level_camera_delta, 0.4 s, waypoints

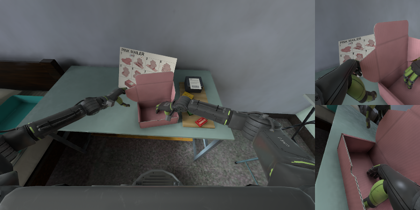R 39 633 394, 0 100 0, -78 0 63, 85, tips 15 -3 125, 21 97 126, 4 97 125, -13 97 122, -27 97 106. L -172 524 442, 53 81 25, -11 36 -93, 60, tips 15 -9 125, 21 -84 125, 4 -84 125, -12 -85 121, -27 -87 110. Base. Head 0 53. Camera 1433, 0 80 61, 100 0 0

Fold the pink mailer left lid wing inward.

R500510500500500500499t500500500i500500500m500500500r500500500l500501500 L500500500500500500501t500500500i500500500m500500500r500500500l500500500 B500500500
